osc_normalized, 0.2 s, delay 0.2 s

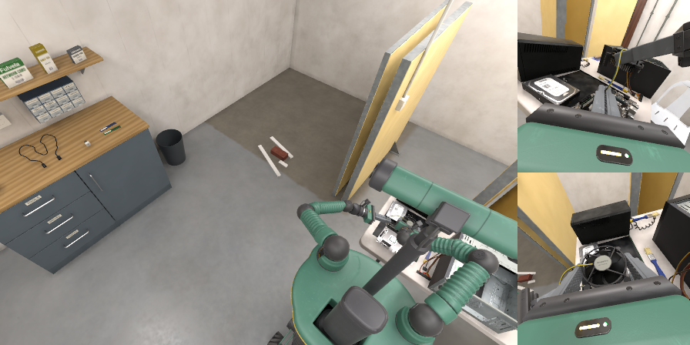R 595 13 191, 81 4 -58, 4 -100 -1, 88. L 585 108 125, 48 -85 -20, -86 -50 7, 2. Base. Camera -527 93 1545, 45 44 -77, 71 -71 1

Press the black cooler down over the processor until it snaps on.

[-0.026, 0.009, -0.159, 0.000, 0.000, 0.000, -0.43, -0.060, 0.020, -0.031, -0.051, 0.015, -0.195, 0.95, 0.000, 0.000, 0.000]
